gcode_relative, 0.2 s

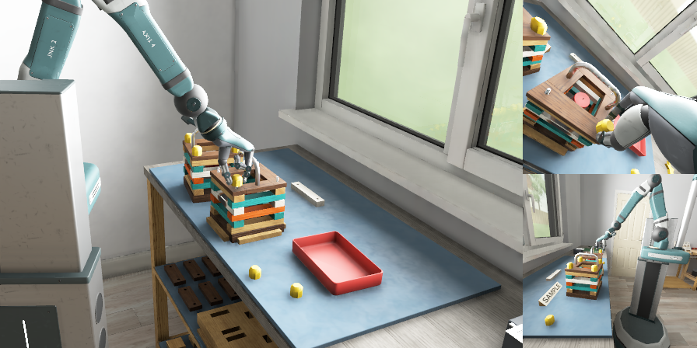R 172 -427 182, -5 -2 -100, 30 -95 0, 11, tips 15 28 124, 15 63 125, 6 44 63. Base. Camera -1079 -396 714, 92 -7 -38, -6 -100 3

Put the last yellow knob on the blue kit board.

G91 G1 X-0.1 Y-0.2 Z4.9 A0.0 B0.0 C0.0 S0.0
